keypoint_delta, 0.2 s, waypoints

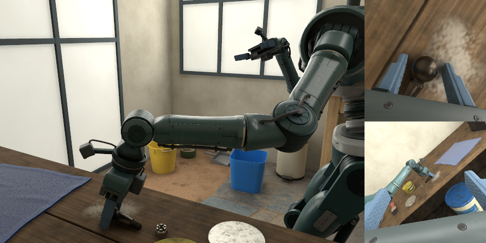R 247 58 1124, -72 7 -69, -61 40 68, 110. L -156 367 562, -34 94 3, 15 2 99, 52. Camera 382, 0 28 96, 100 1 0

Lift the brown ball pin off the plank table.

L501500500492499461504501540
